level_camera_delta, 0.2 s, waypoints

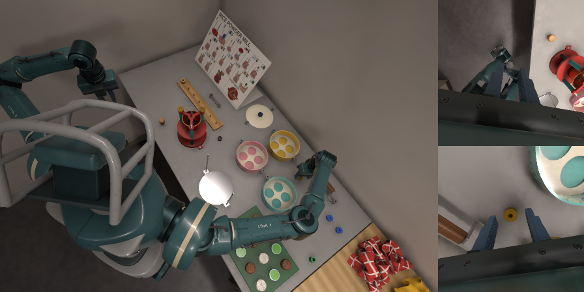R 476 974 325, 0 100 0, -100 0 -3, 48. L -335 708 504, 0 100 0, 95 0 31, 25. Base. Camera 1020, 8 90 43, 100 -9 0

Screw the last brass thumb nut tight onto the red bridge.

R502518506500500500500 L500500500500500500500 B500500500
